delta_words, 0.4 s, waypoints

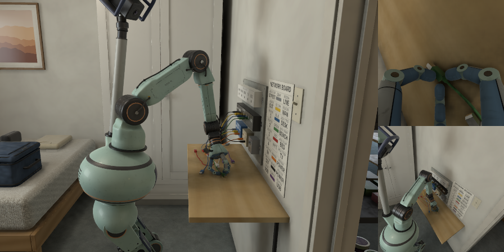R 169 537 1275, 20 79 -58, -25 61 75, 20, tips 0 -18 133, 17 7 132, -16 7 132. Base. Camera 1344, 0 23 97, 100 -1 0

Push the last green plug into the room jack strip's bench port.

R left 1 down 6 away 1 tipaway 0 close 8t500499500i493499500m507498500 B500500500
